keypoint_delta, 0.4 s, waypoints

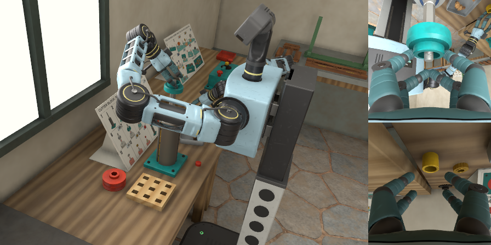R 146 881 1565, -59 73 35, -51 0 -86, 50, tips 19 -33 131, 19 33 131, -19 33 131, -19 -33 131. L 31 541 1170, 66 73 17, -24 0 97, 45, tips 18 29 131, 19 -32 131, -19 -6 124, -19 5 124. Base. Camera 954, 6 53 85, 99 -11 0

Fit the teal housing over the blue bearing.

R500500500502500504498500496t500500500i500500500m500500500r500500500 L500569500503501485496501514t500473491i500540484m500511494r500489494 B500500500
